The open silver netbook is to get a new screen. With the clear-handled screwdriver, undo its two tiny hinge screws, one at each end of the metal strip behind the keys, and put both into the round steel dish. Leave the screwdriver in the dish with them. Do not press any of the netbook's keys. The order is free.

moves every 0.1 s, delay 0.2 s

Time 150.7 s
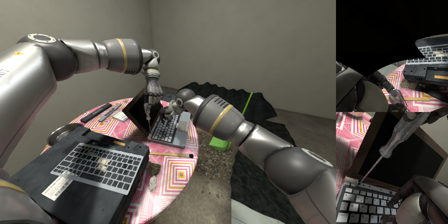C538 R496594353500600500429500570007t513525605i513553606m506537562r492534555l482533550e563555278 L478565347473594481453504588007t514475604i514449605m505462552r491464547l482465543e432514320

L499504502500482500500
L499504502500481500500
L498504501500481500500t499483494i502517493
L499504501500481500500
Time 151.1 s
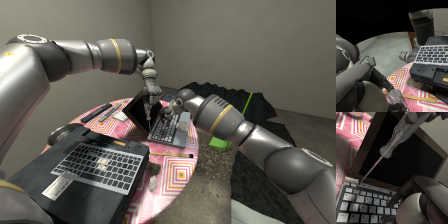C538 R496594353500600500429500570007t513525605i513553606m506537562r492534555l482533550e563555279 L478565348478595475434504575007t514475604i514449605m505462552r491464547l482465543e426514319

L499504501500481500500
L498504501500481500500
L498503501500481500500t503483495
L499503501500481500500
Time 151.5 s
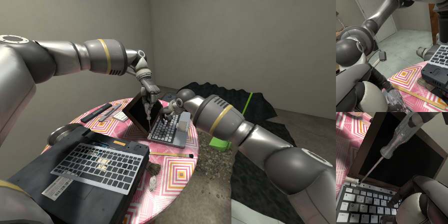C538 R496594353500600500429500570007t513525605i513553606m506537562r492534555l482533550e563555279 L478565348486595471416504554007t511475604i513449605m505462552r491464547l482465543e419514316

L499504500500481500500
L498503500500481500500
L498503501499481500500t505483495
L499504501499481500500
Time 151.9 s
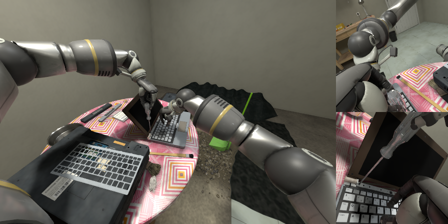C538 R496594353500600500429500570007t513525605i513553606m506537562r492534555l482533550e563555279 L478565348494595468405504530007t510475604i513449605m505462552r491464547l482465543e411514312

L499504500500481500500
L498503500500481500500t507483495
L498504501500480500500
L499504500500480500500
